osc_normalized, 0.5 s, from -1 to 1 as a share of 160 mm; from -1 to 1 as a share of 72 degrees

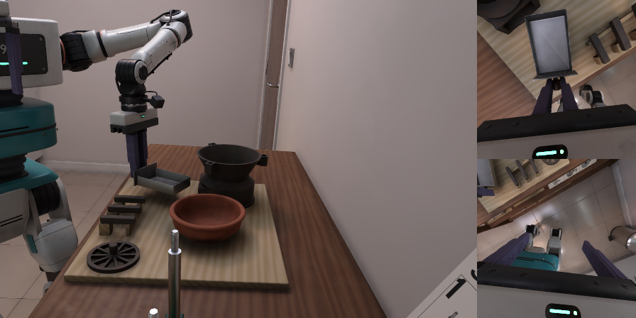R 283 -114 298, 0 0 -100, 0 -100 0, 128. L 373 194 69, 6 1 -100, 15 -99 0, 18. Base. Camera 1084 -424 436, -51 79 -32, 83 56 7

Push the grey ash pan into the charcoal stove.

[0.000, 0.000, 0.000, 0.000, 0.000, 0.000, -1.00, 0.047, -0.001, -0.140, 0.005, 0.003, 0.245, 0.99, 0.000, 0.000, 0.000]
